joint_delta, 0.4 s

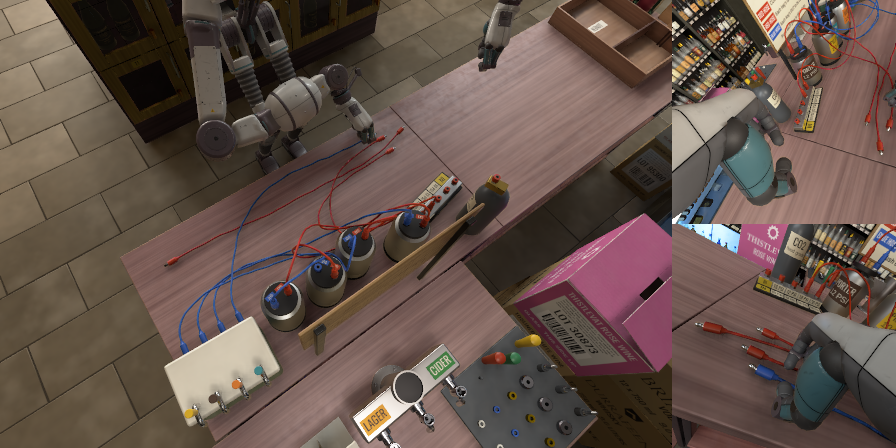R joints 88 30 -87 126 16 -92 96, 597 67 20, 14 14 -98, 99 -5 13, 11, tips 24 36 133, 26 80 135, 9 54 93. L joints 147 70 -109 98 110 -60 -16, 738 385 323, 0 0 -100, -75 66 0, 11, tips 24 -36 133, 26 -80 135, 9 -55 93. Torso joints 414. Base. Camera 1218 -566 1184, -31 27 -91, 58 81 4

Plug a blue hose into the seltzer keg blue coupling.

R488501490491480515505500t500500500i499500500m500500499 L500500500500500500500499t500500500i500500500m499500499
